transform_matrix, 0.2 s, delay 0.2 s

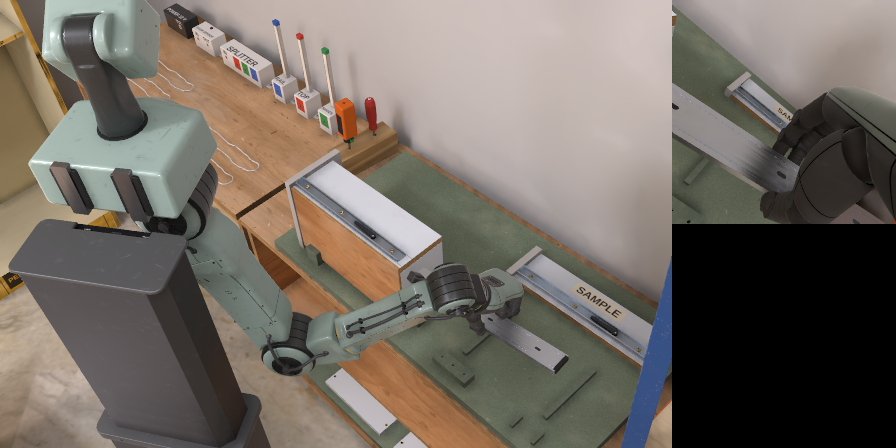R 271 -460 995, 2 -2 -100, 87 -50 2, 39, tips 20 27 148, 31 85 150, 8 85 149, -14 51 68. Base. Camera -665 -580 2252, 64 28 -71, 27 -95 -13
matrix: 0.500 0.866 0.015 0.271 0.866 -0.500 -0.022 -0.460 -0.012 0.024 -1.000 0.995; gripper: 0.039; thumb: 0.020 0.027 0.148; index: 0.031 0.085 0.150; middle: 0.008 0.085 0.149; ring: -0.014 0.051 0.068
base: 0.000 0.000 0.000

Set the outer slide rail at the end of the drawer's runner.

matrix: 0.554 0.833 0.009 0.273 0.833 -0.553 -0.016 -0.425 -0.008 0.017 -1.000 1.018; gripper: 0.024; thumb: 0.022 0.056 0.139; index: 0.029 0.069 0.146; middle: 0.007 0.070 0.144
